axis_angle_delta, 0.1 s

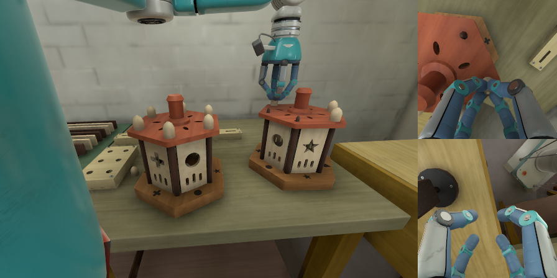R 420 -285 234, -1 -1 -100, 5 100 -1, 39, tips 0 -26 123, 26 0 123, 0 26 123, -26 0 123. L 556 305 174, 0 0 -100, -69 73 0, 6, tips 0 9 122, 8 0 122, 0 -11 123, -13 0 123. Base. Head 52 24. Camera 155 72 253, 56 72 -42, 78 -62 -2

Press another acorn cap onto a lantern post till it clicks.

right position: 0.0 0.0 0.0; gripper: 3.9; thumb: 0.0 0.0 0.0; index: -0.1 0.0 0.0; middle: 0.0 0.0 0.0; ring: 0.0 0.0 0.0
left position: -0.1 0.1 -0.7; gripper: 0.0; thumb: 0.0 -2.3 -1.6; index: -2.9 0.0 -2.4; middle: 0.0 3.4 -2.8; ring: 3.3 0.0 -2.7
base: 0.0 0.0 0.0
